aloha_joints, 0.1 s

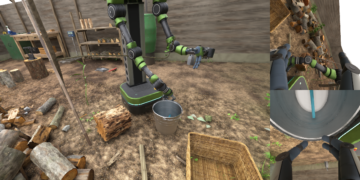R joints -21 23 31 66 -30 129, 498 61 324, -24 41 -88, -87 -50 0, 37, tips 0 -28 145, 12 27 146, -12 27 146. L joints 19 21 70 112 -109 72, 601 160 720, 26 -93 -27, -36 -35 86, 126, tips 0 75 145, 12 -74 147, -12 -74 147. Torso joints 342. Camera 1293 -619 1017, -81 33 -49, 42 90 -8
[0.336, 0.374, 1.226, 1.959, -1.906, 1.260, 1.00, 0.000, 0.075, 0.145, 0.012, -0.074, 0.147, -0.012, -0.074, 0.147, -0.362, 0.399, 0.548, 1.143, -0.527, 2.260, 0.30, 0.000, -0.028, 0.145, 0.012, 0.027, 0.146, -0.012, 0.027, 0.146, 0.342]

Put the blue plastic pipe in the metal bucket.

[0.337, 0.374, 1.212, 1.955, -1.912, 1.247, 1.00, 0.000, 0.075, 0.145, 0.012, -0.074, 0.147, -0.012, -0.074, 0.147, -0.363, 0.427, 0.483, 1.202, -0.512, 2.192, 0.29, 0.000, -0.028, 0.145, 0.012, 0.027, 0.146, -0.012, 0.026, 0.146, 0.355]
